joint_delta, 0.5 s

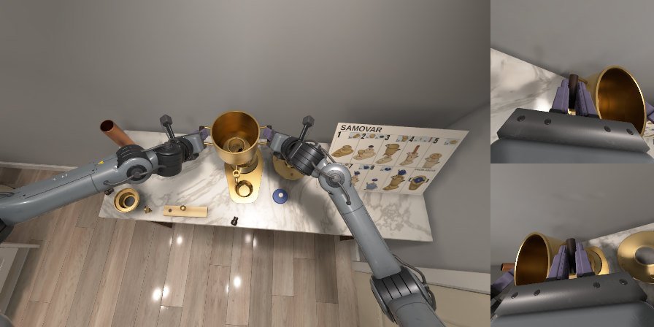R joints 16 19 -31 96 -26 -43 -106, 588 -50 243, 67 42 -61, 8 -86 -50, 18. L joints 50 52 -82 107 -13 -45 -66, 566 181 242, 73 -17 -66, 9 -94 34, 18. Torso joints 570. Base. Head 5 69. Camera 215 4 917, 36 3 -93, 8 -100 0

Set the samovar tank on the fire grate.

R490526509484503540493482 L494453488466527489481482 B500500500 E500500
